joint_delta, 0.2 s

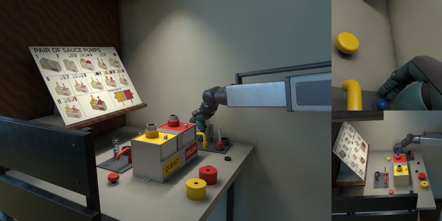R joints 33 81 207 -11 -45 8, 706 -441 21, -6 -9 -99, 80 -60 1, 26, tips 14 27 122, 24 68 123, 7 68 123, -8 32 78, -18 33 70. Torso joints 705. Base. Camera 385 603 388, 40 -89 -22, -91 -41 -3

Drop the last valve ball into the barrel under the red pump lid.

R500499500500502501490t501506500i500494500m500494500r500500500l500500500 B500500500
